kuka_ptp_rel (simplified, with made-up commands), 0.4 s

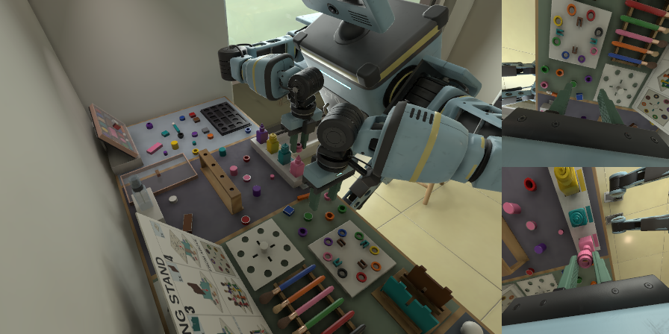R joints 121 -1 -84 110 92 -96 -162, 328 76 144, 0 -1 -100, -100 -5 0, 27. L joints 151 66 -112 126 -77 88 -27, 410 303 172, 0 0 -100, 100 10 0, 48. Torso joints 345. Base. Camera 728 602 666, -30 -67 -68, -90 43 -3

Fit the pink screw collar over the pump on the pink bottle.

R: PTP_REL {A1 -0.70, A2 -0.45, A3 -0.63, A4 -0.36, A5 -0.99, A6 0.59, A7 -1.94}
R: GRIP(16.9)
L: PTP_REL {A1 -0.01, A2 0.05, A3 0.00, A4 -0.01, A5 -0.01, A6 0.00, A7 -0.05}
